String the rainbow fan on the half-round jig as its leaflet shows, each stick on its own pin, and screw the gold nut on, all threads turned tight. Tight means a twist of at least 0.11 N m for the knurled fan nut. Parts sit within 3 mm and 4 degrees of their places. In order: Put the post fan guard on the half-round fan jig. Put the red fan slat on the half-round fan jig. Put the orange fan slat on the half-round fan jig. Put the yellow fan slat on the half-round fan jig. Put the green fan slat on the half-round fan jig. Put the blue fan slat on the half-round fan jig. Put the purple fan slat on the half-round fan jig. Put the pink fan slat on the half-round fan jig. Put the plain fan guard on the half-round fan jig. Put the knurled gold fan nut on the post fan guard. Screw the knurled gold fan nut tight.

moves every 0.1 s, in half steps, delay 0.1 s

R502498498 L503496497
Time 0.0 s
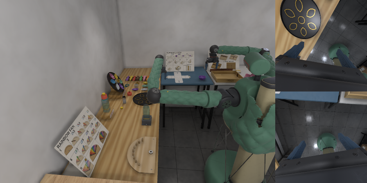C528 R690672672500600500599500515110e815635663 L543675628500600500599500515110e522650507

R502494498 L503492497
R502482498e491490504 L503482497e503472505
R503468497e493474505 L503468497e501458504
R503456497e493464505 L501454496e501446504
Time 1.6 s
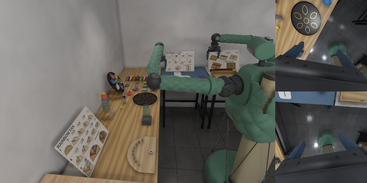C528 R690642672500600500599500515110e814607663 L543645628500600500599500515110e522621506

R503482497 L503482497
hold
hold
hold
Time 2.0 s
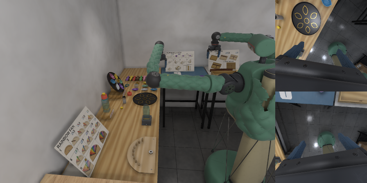C528 R690640672500600500599500515110e815603663 L543642628500600500599500515110e522618507

R504496499
hold
B501500502
B503501508
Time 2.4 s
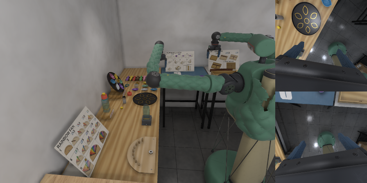C528 R690639672500600500599500515110e815603663 L543642628500600500599500515110e522618507

B506502515
B509503521
B511503528
B514504535
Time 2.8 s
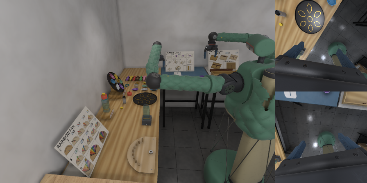C528 R680639673500600500598500520110e807603669 L536642621500600500598500520110e521618501

R503496497 B517505541
B519506547
B520507553
B523508558
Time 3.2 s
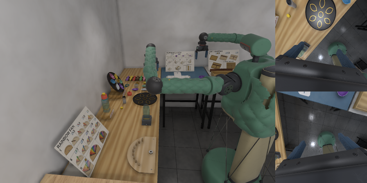C528 R655639674500600500594500533110e784603686 L520642603500600500594500533110e521618483

B525509562
B527509567
B528510573
B529510574
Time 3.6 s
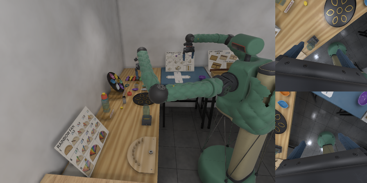C528 R619639669500600500586500551110e744602706 L500642574500600500586500551110e524618457

B531511579
B531511580
B532512581
B534512585
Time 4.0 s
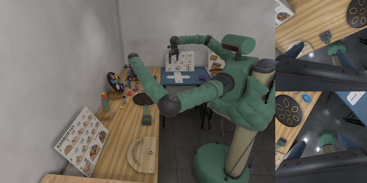C528 R578639654500600500571500570110e692602719 L485642532500600500571500570110e536618426

B533512583
B533512584
B532512583
B532512583
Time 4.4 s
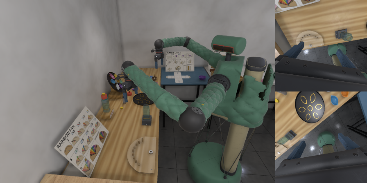C528 R539639627500600500551500586110e632602719 L479642486500600500551500586110e556618395

B531511579
B531511578
B529510574
B527510570
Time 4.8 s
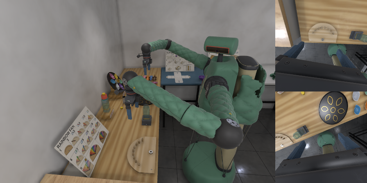C528 R509639593500600500529500596110e577602704 L485642442500600500529500596110e582618372

B527509568
B525508562
B523508559
B520507552
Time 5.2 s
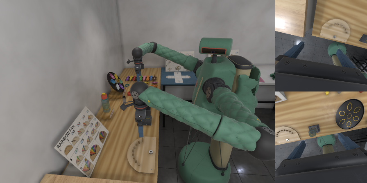C528 R492639561500600500509500600110e535602683 L499642408500600500509500600110e608618359

B518506546
B516505540
B514504535
B511503527
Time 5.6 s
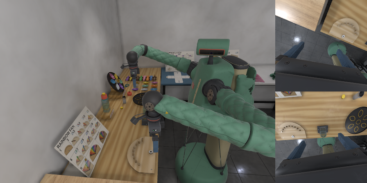C528 R484639537500600500496500600110e508602662 L511642387500600500496500600110e627618352

B509503521
B505502514
hold
hold
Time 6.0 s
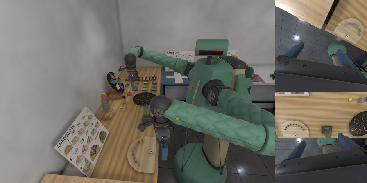C528 R481639527500600500490500600110e497602652 L517642378500600500490500600110e637618350

hold
hold
hold
hold
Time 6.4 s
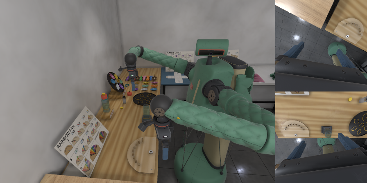C528 R481639527500600500490500600110e497602651 L517642379500600500490500600110e637617350

hold
hold
hold
R504500517500504500500
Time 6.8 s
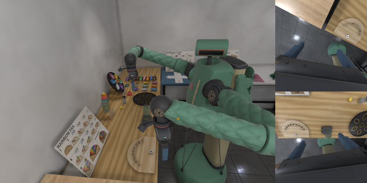C528 R481639527500600500490500600110e497602651 L517642378500600500490500600110e637618350

R507504534500510500500
R512508556500518500500
R517512578500526500500
R521516599500534500500e538514586
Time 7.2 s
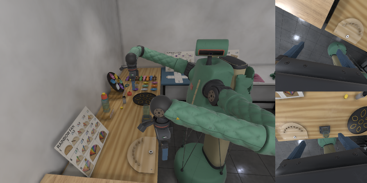C528 R483641536500600500500500600110e499604658 L517642378500600500490500600110e637617350

R523520616500544500460e550514597
R524520622500552500460e559518603
R524520620500556500460e563522600
R522520620500560500460e569524595
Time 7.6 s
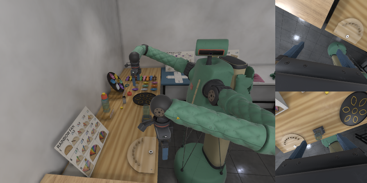C528 R488646560500600500535500594091e511607680 L517642379500600500490500600110e637618350

R523520618500562498460e575526595
R524522622500566498468e582530592
R524522622500570500500e588532590
R525522618500572500500e590534582
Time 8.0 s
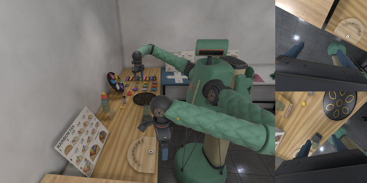C528 R493651586500600500575500566070e530612703 L517642378500600500490500600110e637618350

R525522618500574500500e594536575
R524522622502576500500
R524522622502578500500
R525524616500580498500
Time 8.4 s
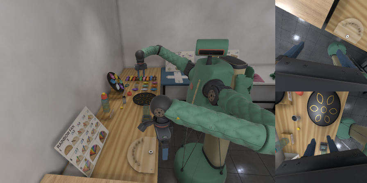C528 R498656612500600500599500515038e553621721 L517642378500600500490500600110e637618350

R525526618500582498500
R525526616500582500500
R529526617500582500500
R531528618502584500500
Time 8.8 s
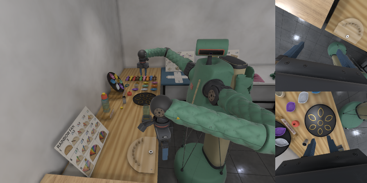C528 R504662637500600499589499455038e578632733 L517642379500600500490500600110e637618350

R531528618502584500500
R531526616500582500500
R532524614500582500500e600546510 Le495484503
R534522614502584498500e591544504
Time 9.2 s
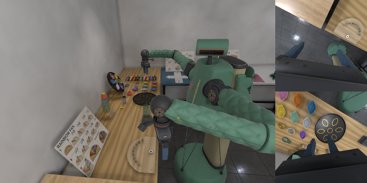C528 R511669663500600499545499411038e604643739 L517642379500600500490500600110e637617350

R533520616502584498500e592540502
R533520616500580500500e585534495
R533520616500578500500e581534494
R534518614502578500500e574524490
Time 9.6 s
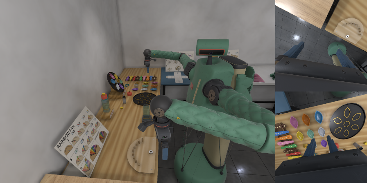C528 R518674688500600499483499401038e626653738 L517642379500600500490500600110e636617350

R535524617502576498500e572526490
R534522614502574500500e564520488
R536528615502572500500e556518488
R534528614502568500500e548514488
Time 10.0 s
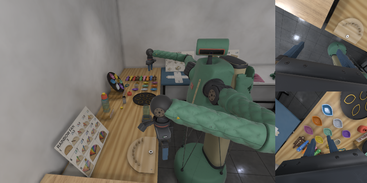C528 R526680714500600499432499427038e643659736 L517642379500600500490500600110e636617350

R533534610500564500500e544514487
R532540612500564500500e538512488
R533548610502560500500e533510489
R530550603502552500500e525510491
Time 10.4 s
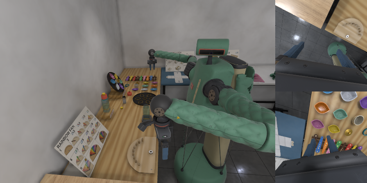C528 R533688738500600499405500468038e654662732 L517642379500600500490500600110e636617350

R528550594502548500500 L502498498
R524550583502540500500e517478498
R521544568502532500500e512468501
R517538553502522500500e504484501
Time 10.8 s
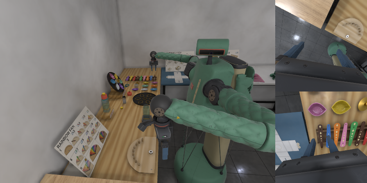C528 R539700758500600499400500501038e660662731 L517642379500600500490500600110e636617350

R512534540502516500500
R509530525500512500500
R506526512500508500500
R503520505
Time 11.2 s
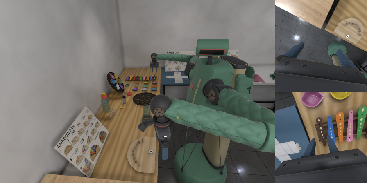C528 R541708765500600499401500513038e662660730 L517642379500600500490500600110e636616350

R502518500
R502512498e498506500
R500506498
R500502498
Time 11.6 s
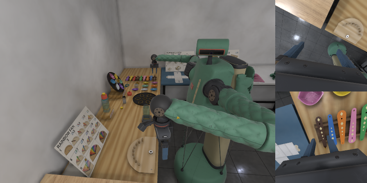C528 R541712766500600500401500514038e662661730 L517642379500600500490500600110e636616350

R502502498
R502500498
hold
hold
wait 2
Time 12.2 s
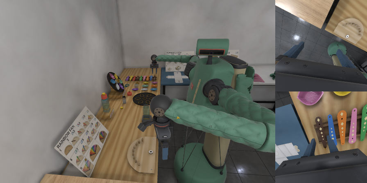C528 R541713766500600500401500513038e662661730 L517642379500600500490500600110e636616350

R502494498
hold
hold
R502496498
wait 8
R500522502
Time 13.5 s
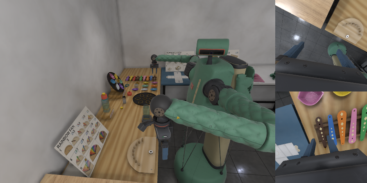C528 R541712766500600500401500513038e662661730 L517642379500600500490500600110e636616350

R497548503e491506502
R499552504e496506501
R499542504e496504501
R502538502e496502501
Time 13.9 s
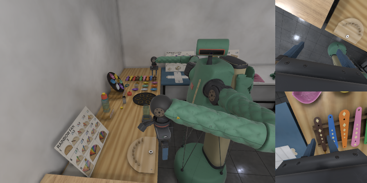C528 R541720766500600499401500513038e661662730 L517642379500600500490500600110e636616350

R502534498e496502501
R502530498e496504501
R500520498
R502514498
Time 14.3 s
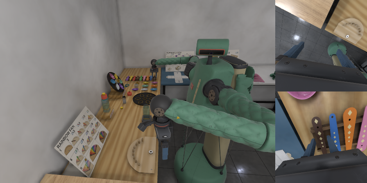C528 R541729767500600500401500513038e661662731 L517642379500600500490500600110e636617350

R502506498
R502500500
hold
R500496498500500500496
